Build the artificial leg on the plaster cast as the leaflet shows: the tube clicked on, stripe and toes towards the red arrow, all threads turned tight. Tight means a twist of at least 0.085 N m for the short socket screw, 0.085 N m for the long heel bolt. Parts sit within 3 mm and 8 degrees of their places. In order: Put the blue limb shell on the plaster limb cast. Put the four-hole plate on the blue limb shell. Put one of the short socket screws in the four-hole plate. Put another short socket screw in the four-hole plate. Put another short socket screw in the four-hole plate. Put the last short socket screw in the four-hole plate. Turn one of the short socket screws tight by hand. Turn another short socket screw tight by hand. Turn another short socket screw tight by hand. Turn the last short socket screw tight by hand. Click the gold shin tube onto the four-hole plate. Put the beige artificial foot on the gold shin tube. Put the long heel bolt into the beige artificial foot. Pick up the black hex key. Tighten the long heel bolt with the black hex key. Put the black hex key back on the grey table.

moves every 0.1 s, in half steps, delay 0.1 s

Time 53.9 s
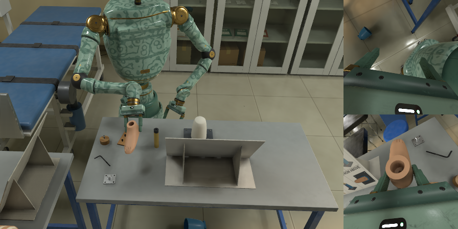C538 R455750538506563423403523511059e381715593 L501819632466587464428500569110e559727694

R446424563512532465500
R428438558513536462500
R408466550515542458500
R394492540517548457500
R389520532518552456500
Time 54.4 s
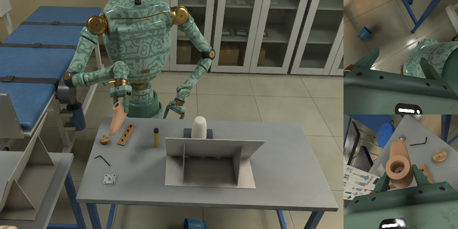C538 R437735553506571430425549544059e369718601 L501819632466587464428500569110e559727694

R389540529519556453500
R393554531519560453500
R400560534519562453500
R405566538520564455500
R411570544521566457500
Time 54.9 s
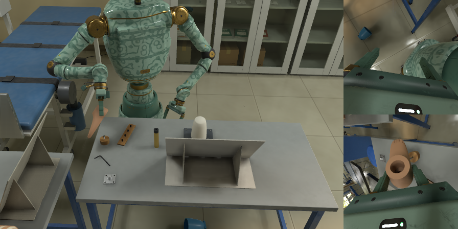C538 R410748561504581442483558580059e343712618 L501819632466587464428500569110e559727694

R417572552521568459500
R422574560519568463500
R431574569519568468500
R435576575520566469500e482502584
R441576581518564473500e494514594
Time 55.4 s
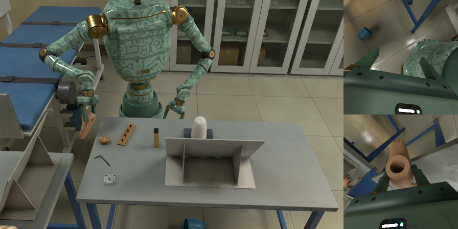C538 R390767576503590456551536578059e329701636 L501819632466587464428500569110e559727694

R446576585516560477500e501518598
R453576588515556480500e510520597
R459576589514552481500
R466578589513548484500
R470582588513544487500
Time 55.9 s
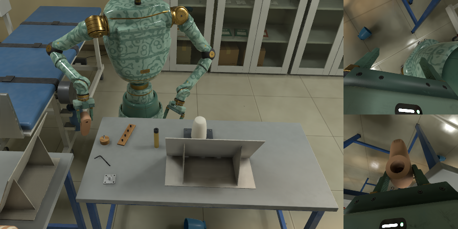C538 R377787598502595468589513544059e330706661 L501819632466587464428500569110e559727694

R472586584510540490500
R476588579509538492500
R481592571509534492500
R484588559507528493500
R489570541507522496500
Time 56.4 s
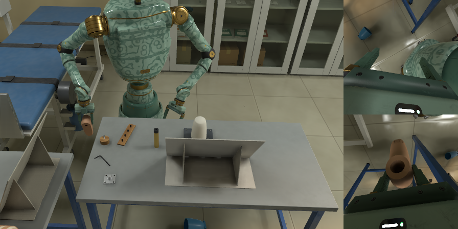C538 R371811618501597476599502511059e340713679 L501819632466587464428500569110e559727694

R494546526505514497500
R496522512
R498506504500502500500
hold
hold
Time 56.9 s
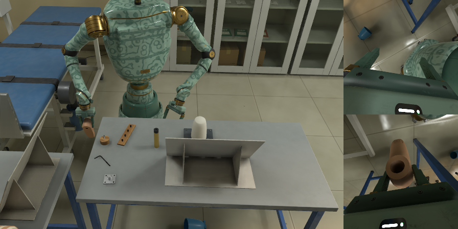C538 R369820623501598478600500502059e345717681 L501819632466587464428500569110e559727694

hold
B501504500
B504510499
B507518499
R503496501501500502500 B509525498
B511532498
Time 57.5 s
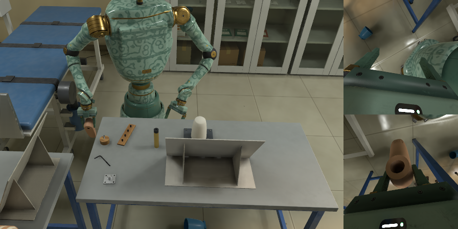C538 R373820623501598478600500502059e349717681 L505819632466587464428501569110e563727694

B514539497
B517546497
R502498499 B519551496
B520556496
B522561496
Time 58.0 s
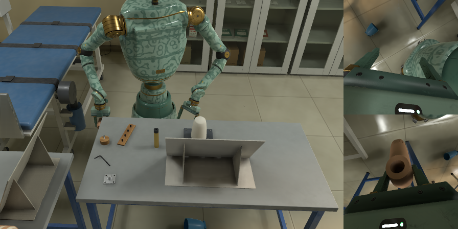C538 R395820624500598479600500501059e372717683 L527819632466587464428500570110e586727693

B523565495
B524567495
B525569495
B526570495
B526570495
